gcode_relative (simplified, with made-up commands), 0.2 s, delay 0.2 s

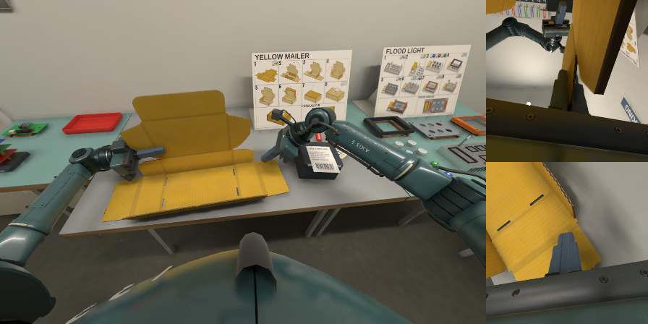R 531 -50 851, 12 59 -80, 98 -21 -1, 0. L 485 264 919, 21 -97 9, 96 22 15, 3. Base. Head 3 46. Camera 110 4 1262, 70 4 -72, 5 -100 0

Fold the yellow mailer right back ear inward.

T1 G91 G1 X15.8 Y6.9 Z-0.7 A-0.9 B-0.1 C0.0 S0.4
T2 G91 G1 X0.0 Y0.0 Z0.0 A0.0 B0.0 C0.0 S0.0
